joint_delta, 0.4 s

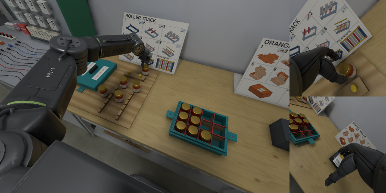R joints 46 122 -54 128 109 -37 -6, 356 -423 243, 0 0 -100, 97 25 0, 81, tips 13 -10 103, 18 89 104, 3 90 105, -11 90 102, -24 88 86. L joints 87 35 -107 57 78 -39 34, 706 272 97, 0 0 -100, -100 1 0, 58, tips 13 -4 104, 20 -75 105, 6 -75 105, -8 -33 55, -18 -32 50. Torso joints 722. Base. Head 23 52. Camera 122 28 585, 56 24 -79, 39 -92 0

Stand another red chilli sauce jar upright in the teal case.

L488495499494493510506490t500495500i500505500m500505500r500500500l500500499 B500500500
